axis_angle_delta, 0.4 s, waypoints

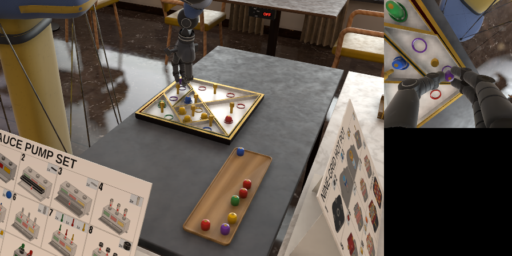R 497 -59 58, -8 17 -98, -44 88 19, 12, tips 0 -18 176, 15 15 178, -15 17 178. Base. Camera 590 -1496 737, -3 85 -53, 100 5 2

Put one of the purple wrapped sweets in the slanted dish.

position: -0.1 0.0 -1.8; gripper: 0.0; thumb: 0.0 0.7 -0.3; index: 0.0 -0.5 -0.2; middle: 0.0 -0.7 -0.2
